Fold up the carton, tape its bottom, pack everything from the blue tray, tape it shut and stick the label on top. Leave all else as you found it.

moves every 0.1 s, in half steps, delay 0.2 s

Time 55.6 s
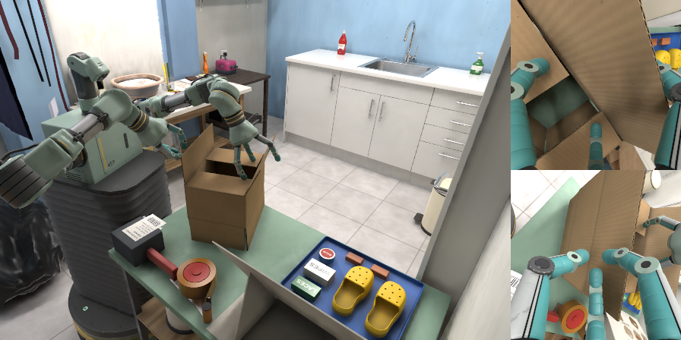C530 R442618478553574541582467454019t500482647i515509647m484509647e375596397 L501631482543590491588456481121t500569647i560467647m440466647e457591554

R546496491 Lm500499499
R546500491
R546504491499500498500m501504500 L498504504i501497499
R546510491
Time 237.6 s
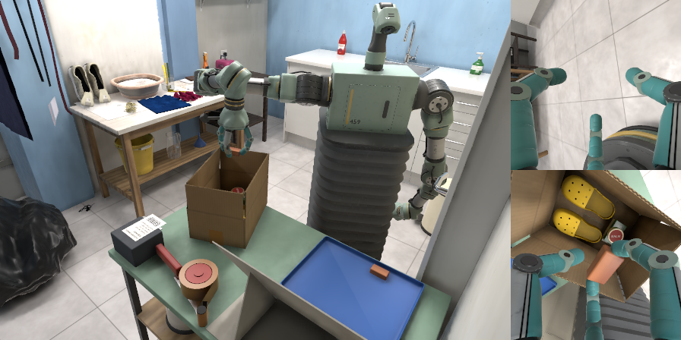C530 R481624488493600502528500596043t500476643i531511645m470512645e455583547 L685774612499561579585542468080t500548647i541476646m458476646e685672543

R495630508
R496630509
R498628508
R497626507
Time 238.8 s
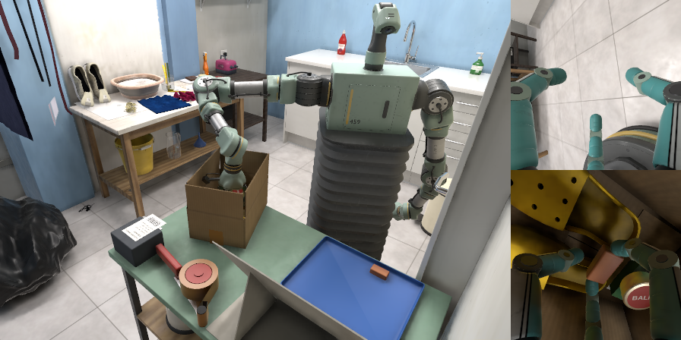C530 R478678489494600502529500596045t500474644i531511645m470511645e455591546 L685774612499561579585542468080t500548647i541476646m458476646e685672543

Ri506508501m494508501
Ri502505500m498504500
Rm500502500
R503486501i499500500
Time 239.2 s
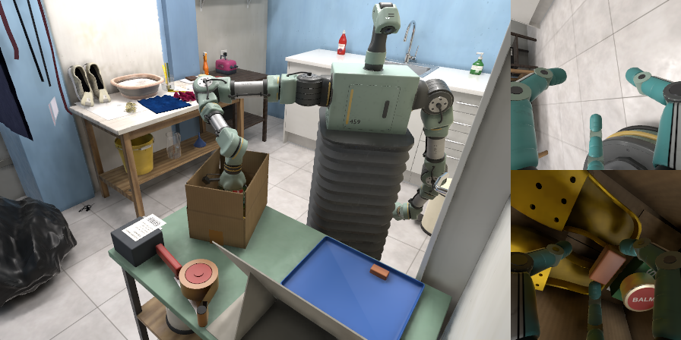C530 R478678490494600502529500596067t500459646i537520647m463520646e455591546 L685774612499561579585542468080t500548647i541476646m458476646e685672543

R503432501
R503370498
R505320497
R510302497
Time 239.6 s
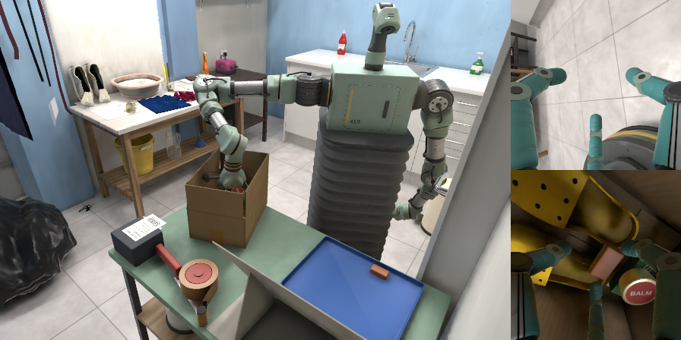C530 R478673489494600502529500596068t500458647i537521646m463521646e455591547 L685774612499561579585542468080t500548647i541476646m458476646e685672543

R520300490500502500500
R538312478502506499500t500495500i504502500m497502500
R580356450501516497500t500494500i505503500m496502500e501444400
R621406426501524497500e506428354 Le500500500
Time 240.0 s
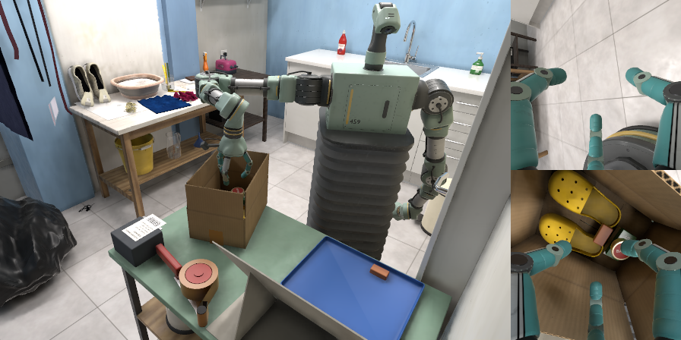C530 R480642488493600501529501596068t500458647i536521646m463521646e455588552 L685775612499561579585542468080t500548647i541476646m458476646e685672543

R654454406501532497500
R667484398500534496500
R671506396499532494500
R672524398497528495500
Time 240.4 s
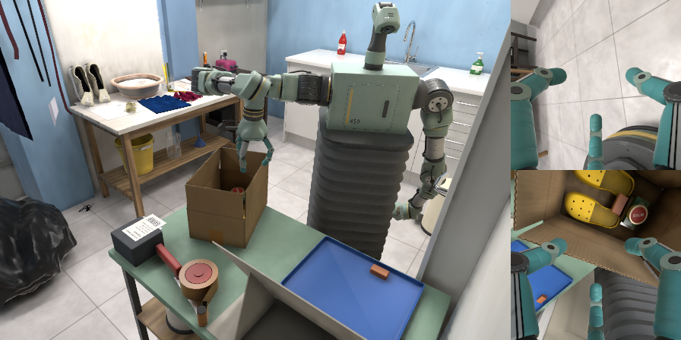C530 R499627476495600501542501591078t500453647i541524646m460523646e456578532 L685774612499561579585542468080t500548647i541476646m458476646e684672543

R670542399497522495500
R668554400498516497500
R667562401498512497500
R665564402498512497500
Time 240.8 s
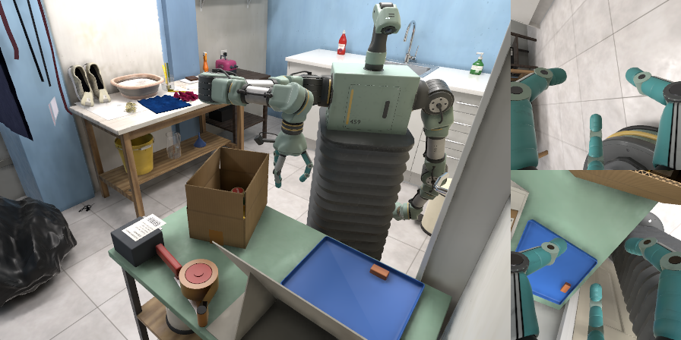C530 R527631459497600501555501583078t500453647i541524646m460523646e467574499 L685774612499561579585542468080t500548647i541476646m458476646e685672543

R665566402498512497500
R664566400498512497500
R664566400496510498500
R662566401496510498500
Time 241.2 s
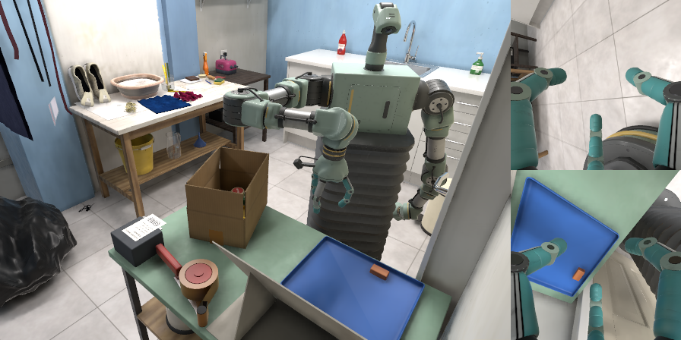C530 R554642443498600502561500579078t500453647i541524646m460523646e488581473 L685774612499561579585542468080t500548647i541476646m458476646e685672543

R662566401495512496500
R654564406496512498500
R610546435498508497500
R558524465
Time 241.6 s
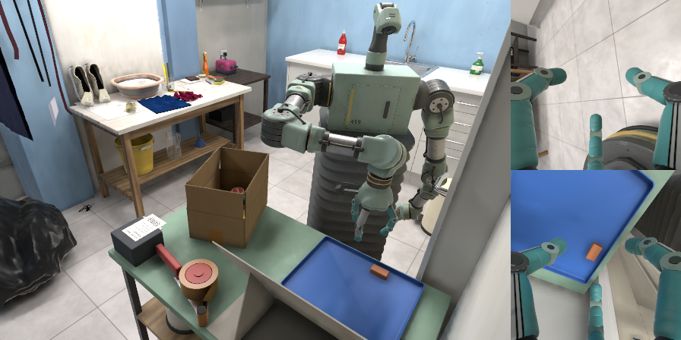C530 R581652426499600501566500575078t500453647i541524646m460523646e515588457 L685775612499561579585543468080t500548647i541476646m458476646e685672543

hold
hold
hold
hold
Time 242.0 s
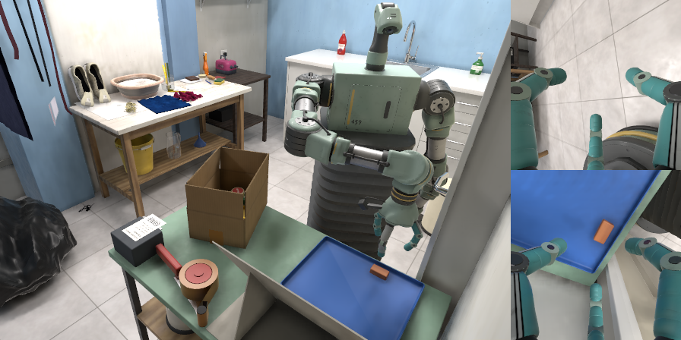C530 R592657420500600501568500574078t500453647i541524646m460523646e530593453 L685775612499561579585543468080t500548647i541476646m458476646e685672543

hold
hold
R498500501
hold
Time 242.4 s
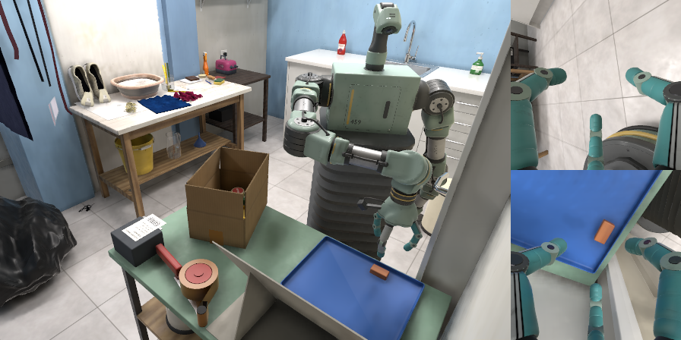C530 R592657419500600500568500574078t500453647i541524646m460523646e530593453 L685775612499561579585543468080t500548647i541476646m458476646e685672543

hold
hold
hold
R495560503498496501500
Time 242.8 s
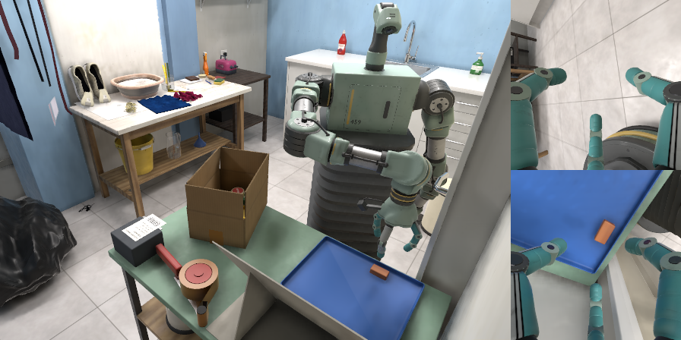C530 R592657419500600500568500574078t500453647i541524646m460523646e530593453 L685775612499561579585543468080t500548647i541476646m458476646e685672543

R491618505498492501500
R491652508500492500500
R493634504
R497598502
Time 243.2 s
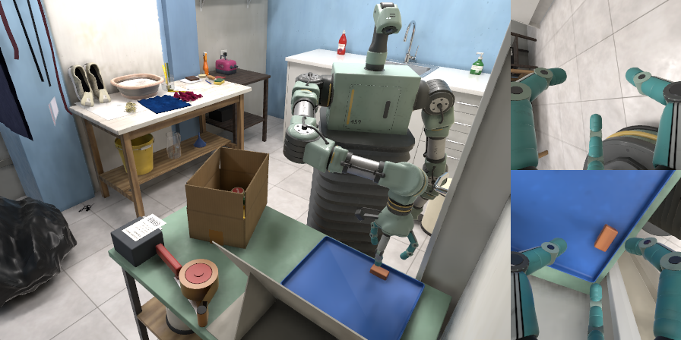C530 R591669419499600500566500575078t500453647i541524646m460523646e531598454 L685775612499561579585543468080t500548647i541476646m458476646e685672543

R499570503
R499540503t500504500i494497500m505497500
R499518503t500503500i497498500m503498500
Rt500511500i490495500m510495500
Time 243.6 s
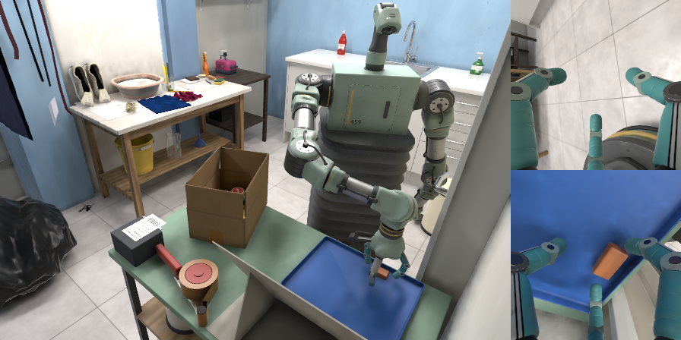C530 R591686420500600500565500576078t500453647i541524646m460523646e532611456 L685775612499561579585543468080t500548647i541476646m458476646e685672543

Rt500512500i490494500m510494500
Rt500512500i490494500m510494500
Rt500503499i496498499m504498499
Rt500504498i492496497m508496497
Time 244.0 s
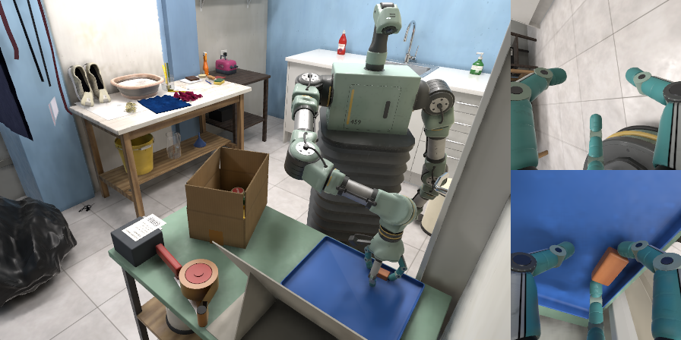C530 R591687420500600500565500576056t500464647i532518647m468518647e533612456 L685775612499561579585543468080t500548647i541476646m458476646e685672543

Rt500507497i485493495m514493495
Rt500510497i483492494m516492494
Rt500507498m516494495
Rt500503499i485495495
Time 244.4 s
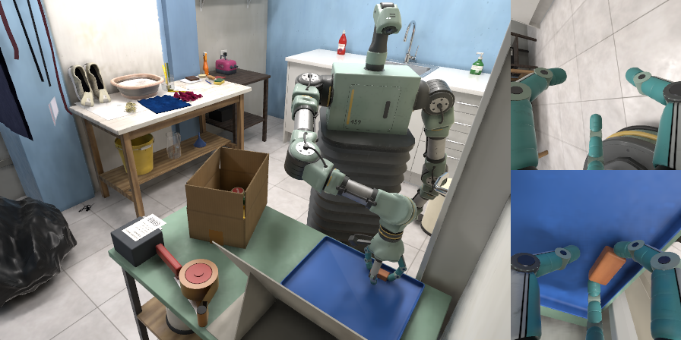C530 R591687420500600500565500576047t500472644i531514646m469514646e533612456 L685775612499561579585543468080t500548647i541476646m458476646e685672543

hold
hold
hold
hold
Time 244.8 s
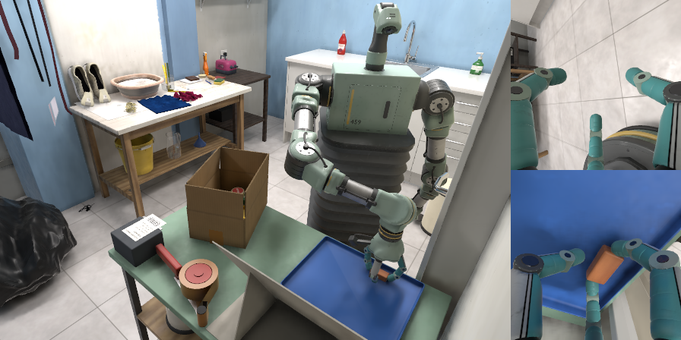C530 R591687420500600500565500576043t500476643i531511645m470511645e533612456 L685775612499561579585543468080t500548647i541476646m458476646e685672543

hold
hold
hold
hold
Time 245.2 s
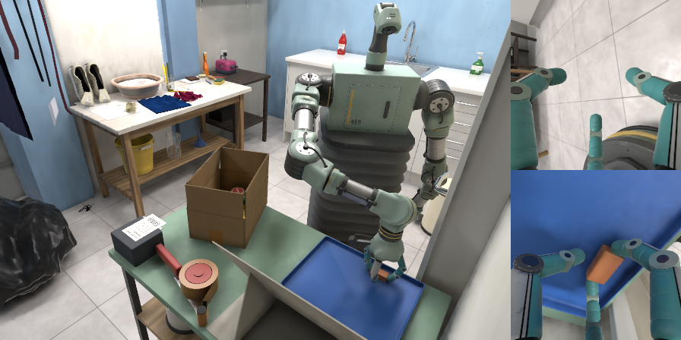C530 R591687420500600500565500576043t500476643i531511645m470511645e533612456 L685775612499561579585543468080t500548647i541476646m458476646e685672543

hold
hold
hold
hold
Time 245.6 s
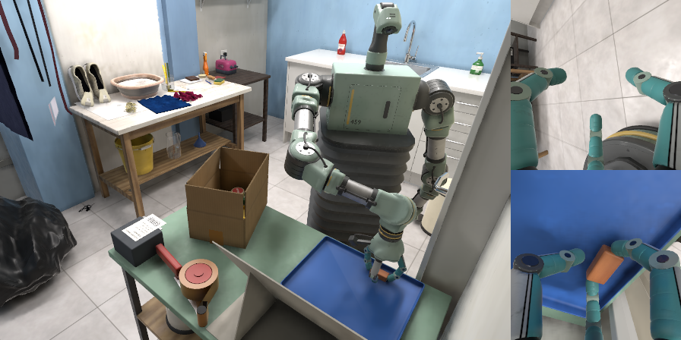C530 R591687420500600500565500576043t500476643i531511645m470511645e533612456 L685775612499561579585543468080t500548647i541476646m458476646e685672543

hold
hold
hold
hold
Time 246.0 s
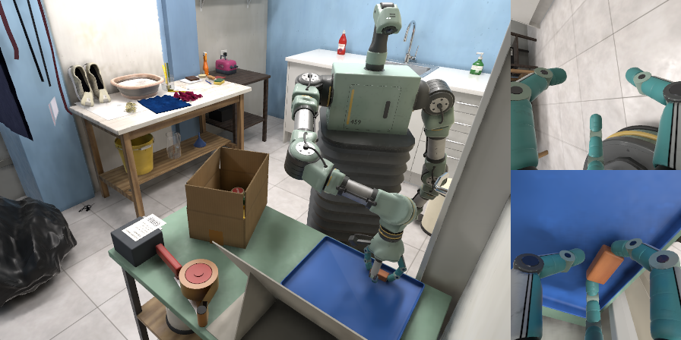C530 R591687420500600500565500576043t500476643i531511645m470511645e533612456 L685775612499561579585543468080t500548647i541476646m458476646e685672543

hold
hold
hold
hold
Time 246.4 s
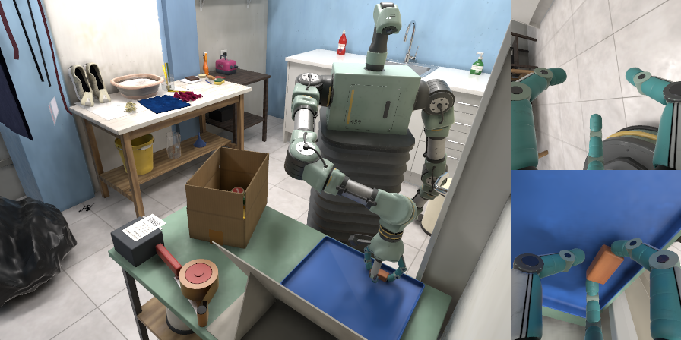C530 R591687420500600500565500576043t500476643i531511645m470511645e533612456 L685775612499561579585543468080t500548647i541476646m458476646e685672543

hold
hold
hold
hold
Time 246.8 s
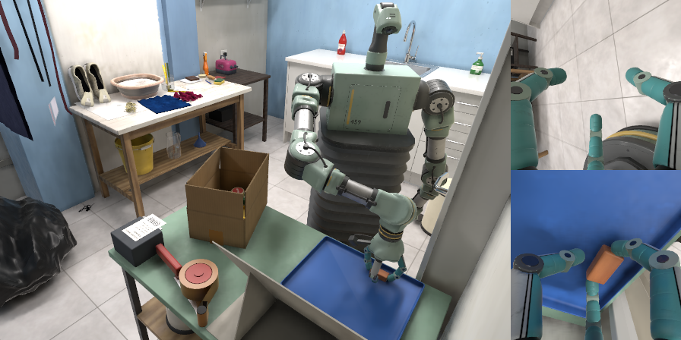C530 R591687420500600500565500576043t500476643i531511645m470511645e533612456 L685775612499561579585543468080t500548647i541476646m458476646e685672543

hold
hold
hold
hold
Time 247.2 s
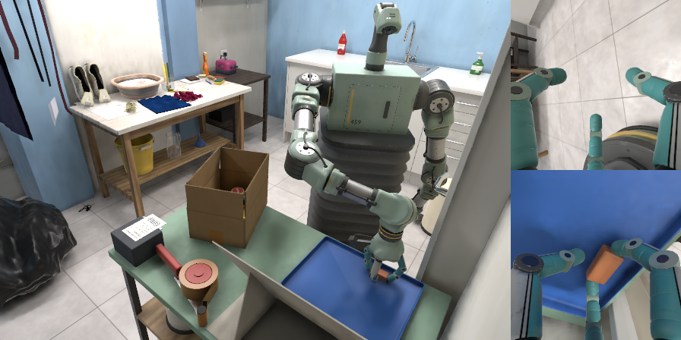C530 R591687420500600500565500576043t500476643i531511645m470511645e533612456 L685775612499561579585543468080t500548647i541476646m458476646e685672543

hold
hold
hold
hold
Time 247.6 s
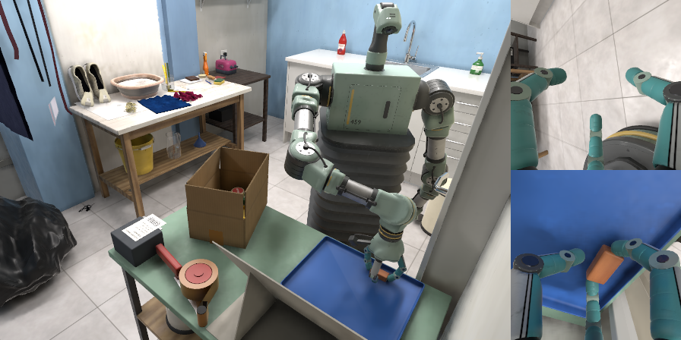C530 R591687420500600500565500576043t500476643i531511645m470511645e533612456 L685775612499561579585543468080t500548647i541476646m458476646e685672543

hold
hold
hold
hold
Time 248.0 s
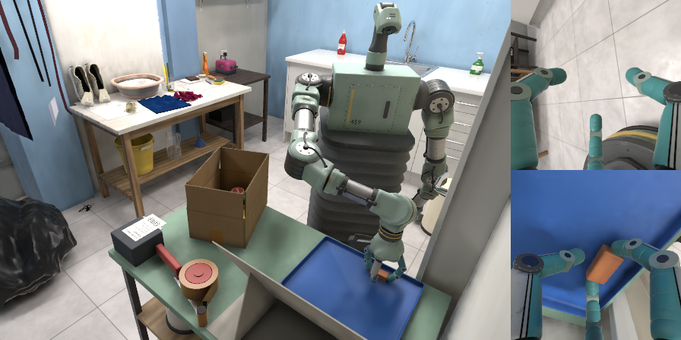C530 R591687420500600500565500576043t500476643i531511645m470511645e533612456 L685775612499561579585543468080t500548647i541476646m458476646e685672543

hold
hold
hold
hold
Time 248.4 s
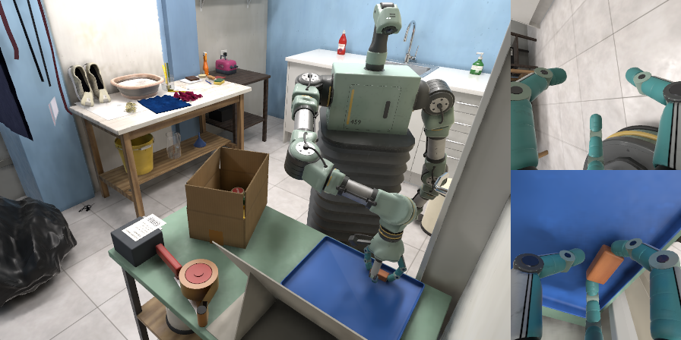C530 R591687420500600500565500576043t500476643i531511645m470511645e533612456 L685775612499561579585543468080t500548647i541476646m458476646e685672543

R499496503
R499486503
R496468505
R483422510500498500500
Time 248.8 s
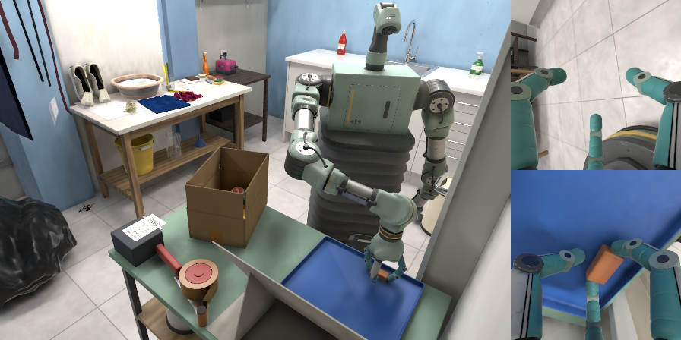C530 R591687420500600500565500576043t500476643i531511645m470511645e533612456 L685775612499561579585543468080t500548647i541476646m458476646e685672543

R464380521500496500500
R432360543501492502500
R402366563501488502500
R381382578502486503500
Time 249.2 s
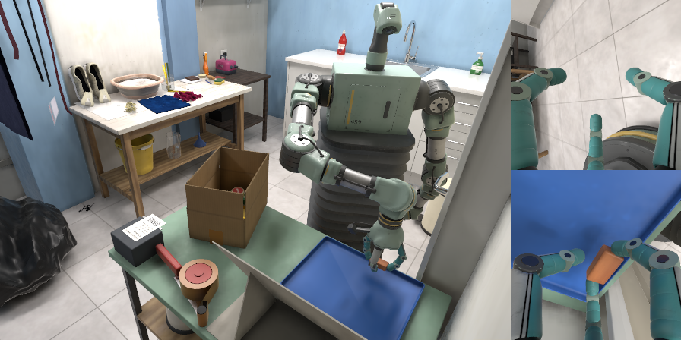C530 R588674421500600500564500577043t500476643i531511645m470511645e529606455 L685775612499561579585543468080t500548647i541476646m458476646e685672543

R372390583504484502500
R369392585504484502500
R369392585504484502500
R369392585502484503500
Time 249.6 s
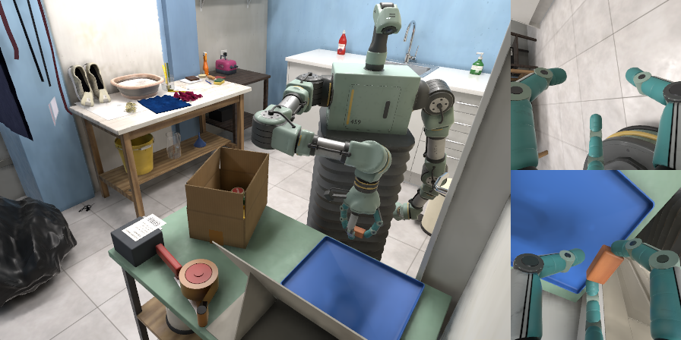C530 R569655433499600500557501582043t500476643i531511645m470511645e508591460 L685775612499561579585542468080t500548647i541476646m458476646e685672543

R369394585502484503500
R369394585504484502500
R367398586504484502500
R362410589504484502500
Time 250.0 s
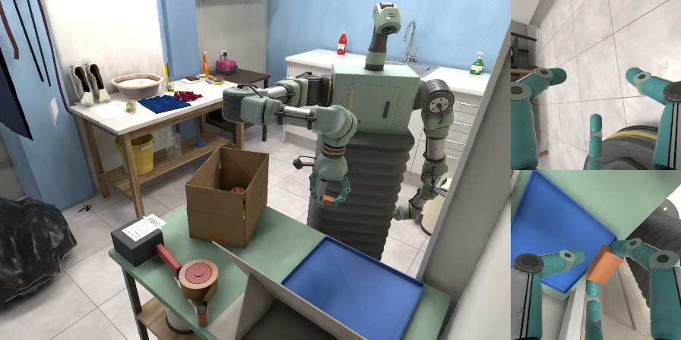C530 R547637446497600500550501587043t500476643i531511645m470511645e488578474 L685775612499561579585542468080t500548647i541476646m458476646e685672543

R358426594504484502500
R351452598504484502500
R348472600502484503500
R343490600502486503500
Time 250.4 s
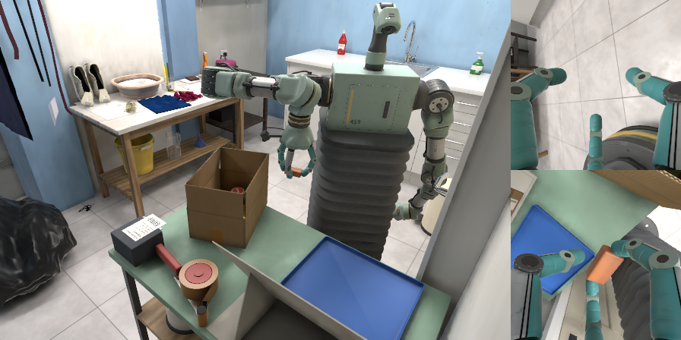C530 R524623461496600501542501591043t500476643i531511645m470511645e470569496 L685775612499561579585542468080t500548647i541476646m458476646e685672543

R343498600503486505500
R343502600503486505500
R353504597503486505500
R396502571504490502500
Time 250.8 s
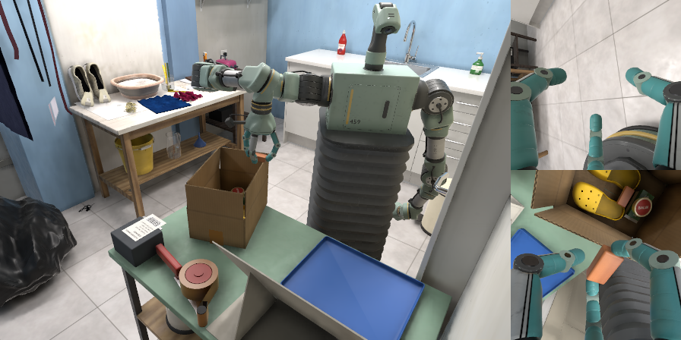C530 R498621477495600501534501594043t500476643i531511645m470511645e458573525 L685774612499561579585542468080t500548647i541476646m458476646e685672543

R445502540
hold
hold
hold
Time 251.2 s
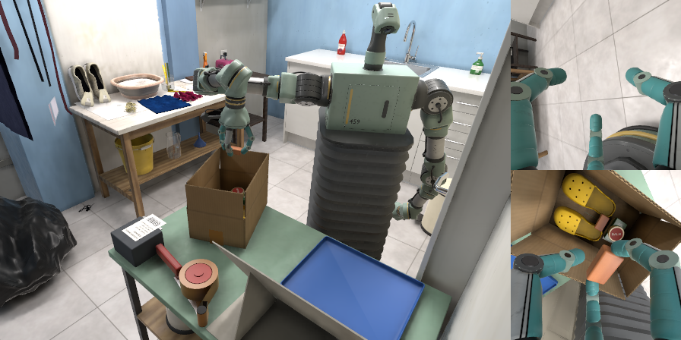C530 R481622488494600501529500596043t500476643i531511645m470511645e455582546 L685774612499561579585542468080t500548647i541476646m458476646e685672543

hold
R498536504
R496576505
R495610508
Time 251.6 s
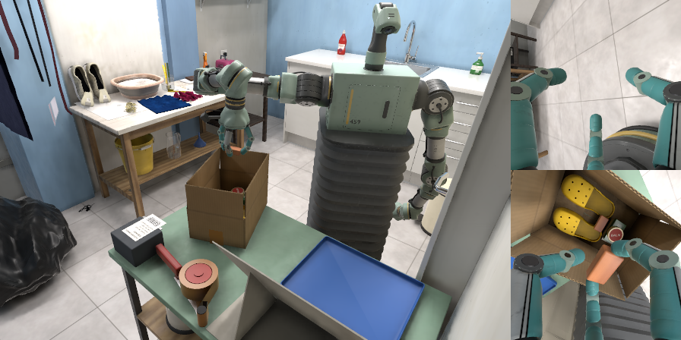C530 R481622487493600502529500596043t500476643i531511645m470511645e455582546 L685774612499561579585542468080t500548647i541476646m458476646e685672543

R495620508
R496620509
R496620509
R498620508
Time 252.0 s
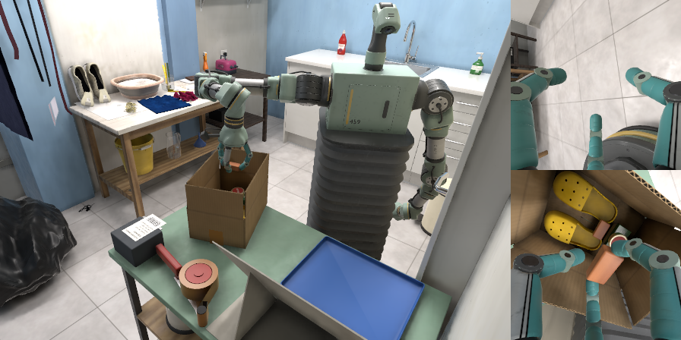C530 R480639488493600503529499596043t500476643i531511645m470511645e455586549 L685774612499561579585542468080t500548647i541476646m458476646e685672543

R497618507
R499608503
R499596503
R501576502
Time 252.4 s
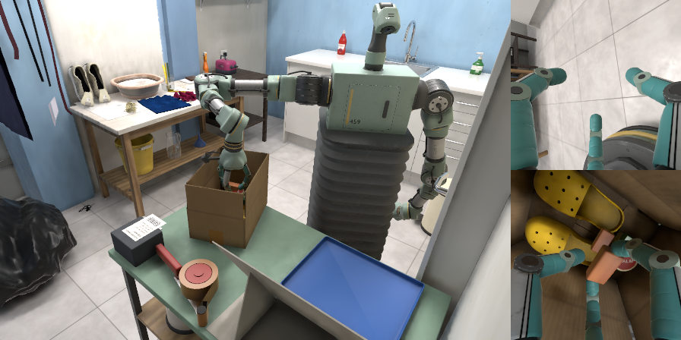C530 R479660489493600503529499596043t500476643i531511645m470511645e455589551 L685774612499561579585542468080t500548647i541476646m458476646e685672543

R502556503t500499500i486496496m514496496
R501532502t500495502i491498498m509499498
Rt500488503i500504500m500504500
R503502501t500484503i505510501m494510501
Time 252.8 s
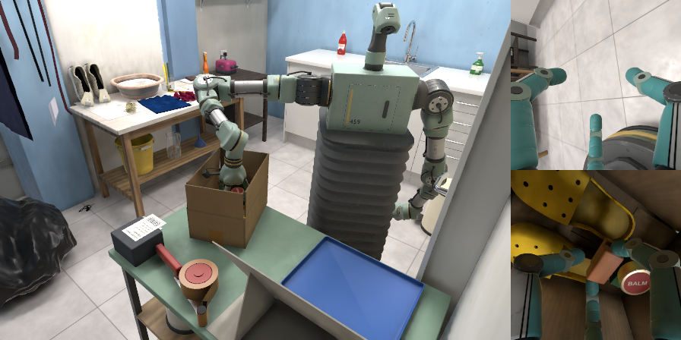C530 R479673489493600503529499596043t500476643i531511645m470510645e455590547 L685774612499561579585542468080t500548647i541476646m458476646e685672543

Rt500487502i506511501m492509501
Ri506508501m493509501
Ri503503501m497504501
Ri500501500m500501500
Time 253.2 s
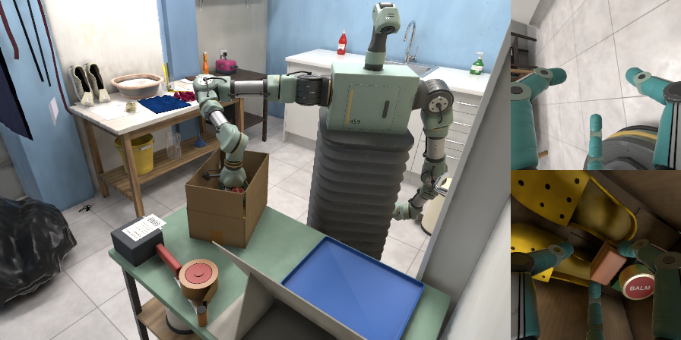C530 R479674489493600502529500596064t500460646i535520646m464519646e455590547 L685774612499561579585542468080t500548647i541476646m458476646e685672543

R503488501i499500500
R503450501m501499500
R503406501
R503370501
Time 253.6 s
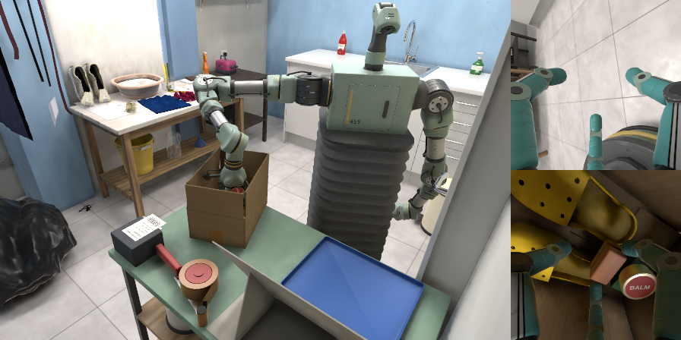C530 R479674489493600502529500596068t500458647i537522647m463521646e455590547 L685774612499561579585542468080t500548647i541476646m458476646e685672543

R504358500
R506354499
R507354496
R509354495
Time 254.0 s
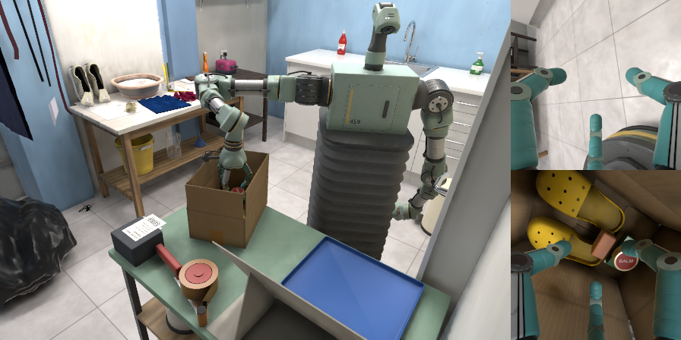C530 R479654489493600502529500596068t500458647i537522647m463521647e455589551 L685775612499561579585542468080t500548647i541476646m458476646e685672543

R509362495
R508400498
R506444499
hold
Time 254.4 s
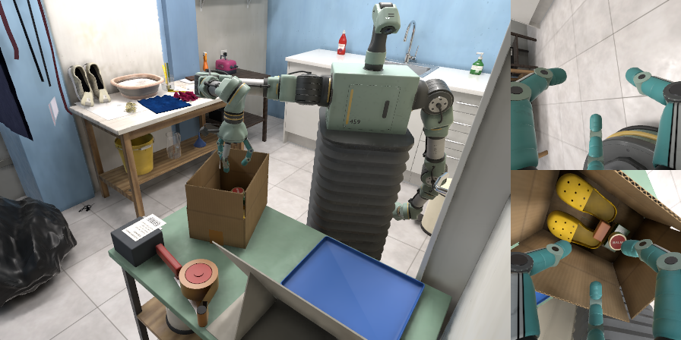C530 R480631488493600502529500596068t500458647i537522647m463521647e455586550 L685774612499561579585542468080t500548647i541476646m458476646e685672543

R503494501500500500500
hold
hold
B499499501
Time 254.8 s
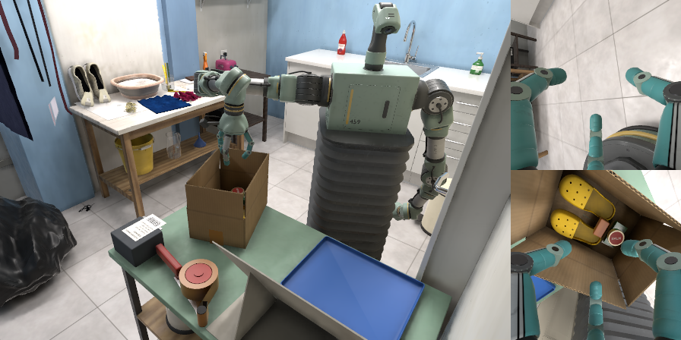C530 R480627488493600502529500596068t500458647i537522647m463521647e455585548 L685774612499561579585542468080t500548647i541476646m458476646e685672543

B496496503
B491491506
R499498505 B486485510
B482480513
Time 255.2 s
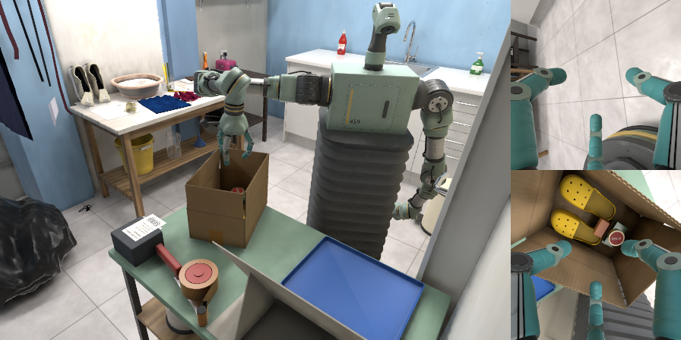C530 R480627488493600502528500596068t500458647i537522647m463521647e455585548 L684774613499561579585543469080t500548647i541476646m458476646e684672544

B477475517
B473470520
B469465523
B465461525
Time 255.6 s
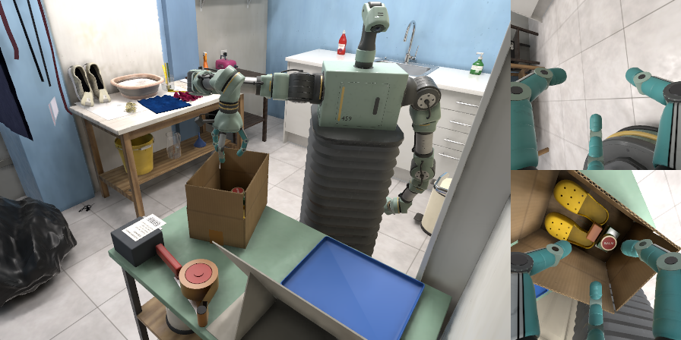C530 R475627492493600502524500597068t500458647i537522647m463521647e448585551 L674774626496561579586543472080t500548647i541476646m458476646e678672555

B461458528
B459454530
B456451532
B454448534
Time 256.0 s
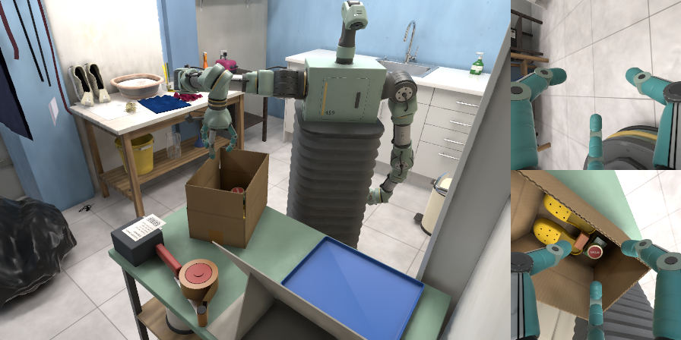C530 R465627500493600501517500599068t500458647i537522647m463521647e435585556 L654774647490561579588542479080t500548647i541476646m458476646e664672576

B452445536
B451443537
B449442538
B449442538
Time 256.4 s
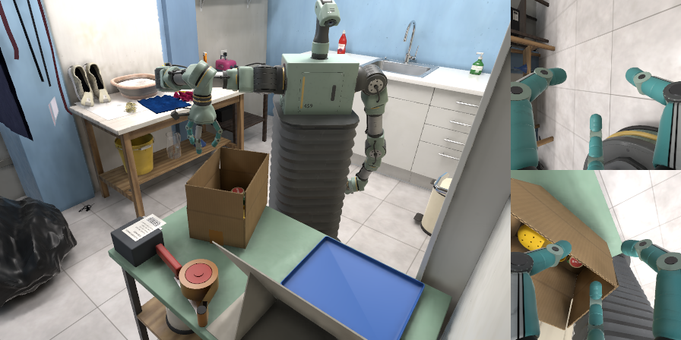C530 R451626508493600500507500600068t500458647i537522647m463521647e416585561 L624775673482561577590543487080t500548647i541476646m458476646e642672602

B448442539
B449442538
B449442538
B450443537
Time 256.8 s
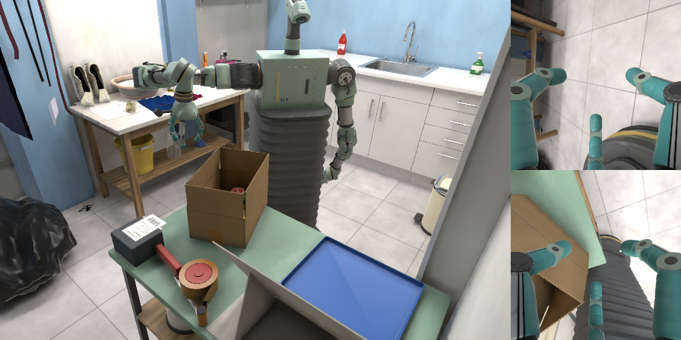C530 R435627516493600500497500600068t500458647i537522647m463521647e395585564 L589775699474561575591542497080t500548647i541476646m458476646e615672630

B452445536
B454448534
B456451532
B458454531
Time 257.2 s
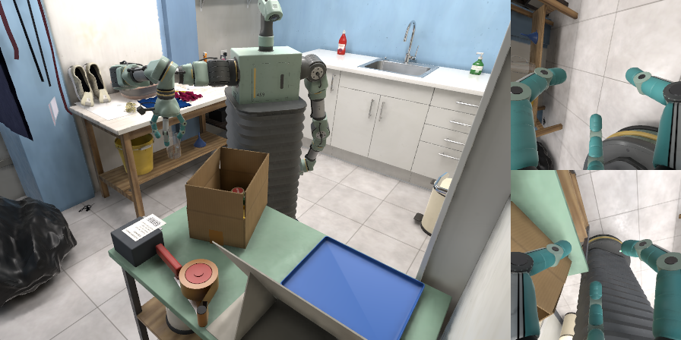C530 R419627522493600499486500599068t500458647i537522647m463521647e374585565 L553775720466561572590542506080t500548647i541476646m458476646e586672654

B462457528
B465461526
B469465523
B473470520
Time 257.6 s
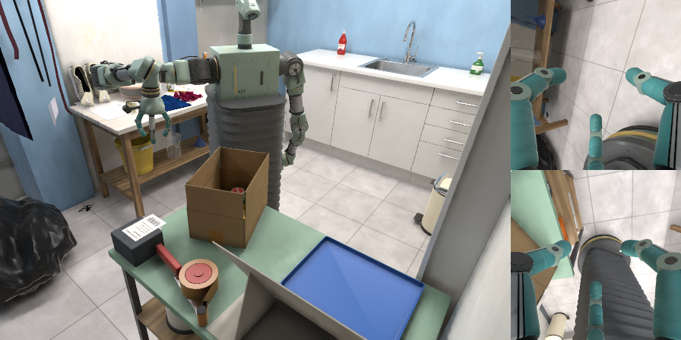C530 R405627525493600498478500598068t500458647i537522647m463521647e356585565 L523775734460561569590542514080t500548647i541476646m458476646e559672672

B477475517
B481480514
B486485510
B491490506
